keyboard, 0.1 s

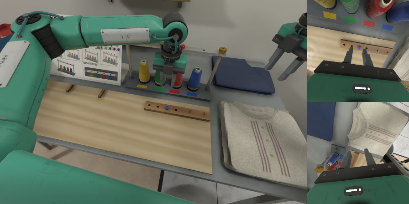R 380 276 357, 0 100 0, 29 0 -96, 42. L 60 392 427, 0 100 0, 98 0 -21, 30. Base. Head 15 50. Camera 531, 1 77 64, 100 -1 0

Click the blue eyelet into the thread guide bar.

L> d2 f15 s10
